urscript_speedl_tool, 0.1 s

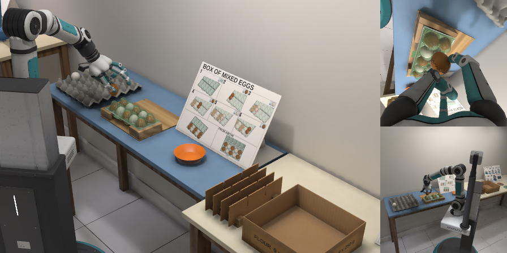R -318 989 2081, 47 87 12, 85 -48 20, 103, tips 0 28 100, 27 -8 151, 44 61 147, -45 61 147, -24 -7 150. Base. Camera 1137, 0 50 87, 100 0 0

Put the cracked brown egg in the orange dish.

speedl(in_tool([-0.200, 0.107, 0.055, -0.02, -0.18, 0.24]), a=5)
rq_move(89)
set_thumb([0.000, 0.000, 0.000])
set_index([0.000, 0.000, 0.000])
set_middle([0.000, 0.000, 0.000])
set_ring([0.000, 0.000, 0.000])
set_little([0.000, 0.000, 0.000])
set_base([0.000, 0.000, 0.00])
